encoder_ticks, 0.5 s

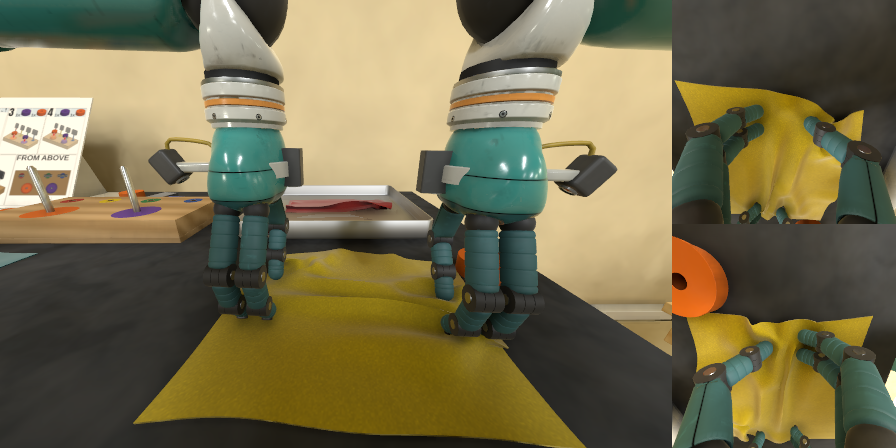R joints 93 58 -68 130 84 -90 -85, 360 -109 16, -2 1 -100, -100 4 2, 26, tips 0 -21 143, 12 23 145, -12 21 145. L joints 100 51 -73 122 -95 88 89, 387 72 18, 0 1 -100, 100 -6 0, 44, tips 0 31 146, 12 -30 147, -12 -30 147. Torso joints 405. Base. Head 0 20. Camera 191 0 154, 94 0 -34, 0 -100 0
3103,2703,1278,3530,3007,1022,1079,26,0,-21,143,12,23,145,-12,21,145,3185,2629,1212,3435,970,3052,3064,44,0,31,146,12,-30,147,-12,-30,147,405,0,0,2048,2048,2276

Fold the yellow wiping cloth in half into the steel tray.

3116,2707,1290,3516,3028,1015,1065,74,0,-49,145,12,47,147,-12,47,147,3195,2631,1222,3424,993,3061,3051,89,0,55,145,12,-49,147,-12,-49,147,405,0,0,2048,2048,2276
